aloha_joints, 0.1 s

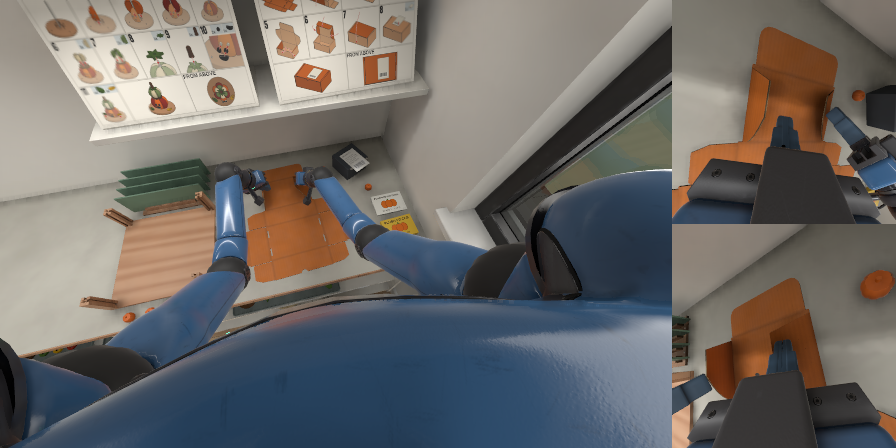R joints -15 29 54 16 -41 14, 713 -3 50, 60 35 -72, 3 -91 -42, 0. L joints -1 27 70 19 -74 6, 682 131 89, 37 -32 -87, 4 -93 36, 0. Torso joints 724. Base. Camera 93 -14 829, 44 -11 -89, -23 -97 0
[-0.026, 0.476, 1.217, 0.330, -1.299, 0.111, 0.00, -0.263, 0.500, 0.947, 0.283, -0.718, 0.236, 0.00, 0.724, 0.000, 0.000, 0.000]

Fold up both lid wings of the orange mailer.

[0.001, 0.434, 1.327, 0.273, -1.450, 0.101, 0.00, -0.252, 0.440, 1.181, 0.243, -0.960, 0.280, 0.05, 0.724, 0.000, 0.000, 0.000]
